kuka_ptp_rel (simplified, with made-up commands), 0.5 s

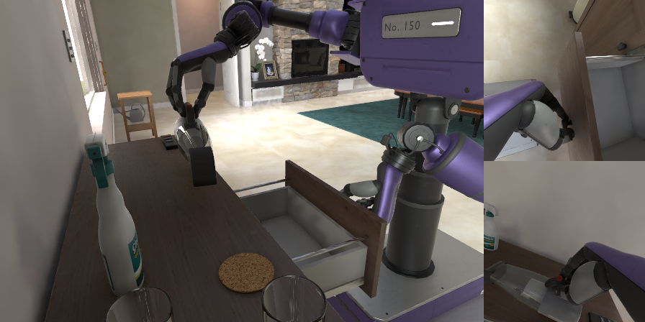R joints 118 50 -112 122 -134 60 -80, 816 -235 991, 26 23 -94, 96 -13 24, 7, tips 28 65 218, 37 102 220, 7 96 219, -22 97 213, -48 103 190. L joints -7 13 -44 139 -13 -93 158, 460 52 661, 59 -65 -48, 1 -59 81, 10, tips 26 -56 217, 27 -105 219, 12 -79 109, -18 -75 98, -39 -73 89. Torso joints 364. Camera 1015 728 1192, -33 -87 -37, -93 37 -5

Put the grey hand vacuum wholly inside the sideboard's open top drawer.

R: PTP_REL {A1 0.49, A2 -6.61, A3 2.35, A4 11.10, A5 -1.57, A6 13.99, A7 13.52}
R: GRIP(0.0)
R: SET_thumb({thumb_x -1.6, thumb_y 0.2, thumb_z 0.0})
R: SET_index({index_x -0.8, index_y -1.4, index_z -0.6})
L: PTP_REL {A1 -0.02, A2 0.03, A3 0.07, A4 -0.10, A5 0.09, A6 0.12, A7 0.01}
L: GRIP(0.0)
